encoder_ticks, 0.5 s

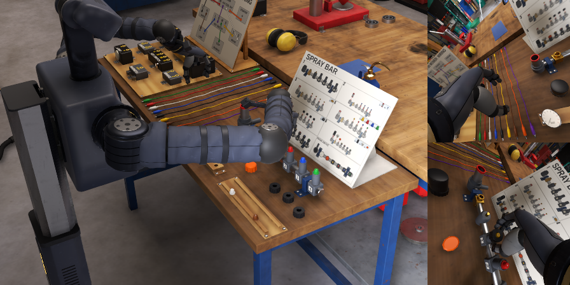R joints 84 24 -97 81 79 -44 11, 616 -12 955, -1 -1 -100, 65 76 -1, 34, tips 15 22 124, 24 71 125, 6 71 125, -10 40 62, -22 40 57. L joints 92 76 -89 124 59 -73 63, 496 327 1062, 0 0 -100, -98 -18 0, 60, tips 15 -9 124, 24 -84 125, 6 -85 126, -10 -40 66, -21 -39 60. Torso joints 742. Base. Camera -232 -1348 1985, 35 76 -55, 89 -45 -5
3001,2327,948,2965,2950,1547,2172,34,15,22,124,24,71,125,6,71,125,-10,40,62,-22,40,57,3091,2914,1035,3462,2722,1214,2766,60,15,-9,124,24,-84,125,6,-85,126,-10,-40,66,-21,-39,60,742,0,0,2048

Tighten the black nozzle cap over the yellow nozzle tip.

2962,2302,1019,2844,3203,1479,1695,24,15,25,124,24,66,125,6,64,125,-10,40,66,-22,39,60,3090,2914,1035,3462,2721,1215,2767,60,15,-9,124,24,-84,125,6,-85,125,-10,-40,66,-22,-39,59,743,0,0,2048
